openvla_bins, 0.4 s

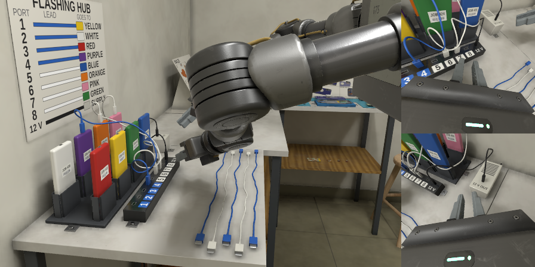R -59 -37 1190, -71 69 -16, -48 -31 82, 19. L -43 59 945, -57 31 76, 76 -17 63, 19. Base. Camera 394, 0 -96 -28

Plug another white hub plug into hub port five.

150 123 118 149 92 86 43 135 138 76 98 173 124 44 128 128 128
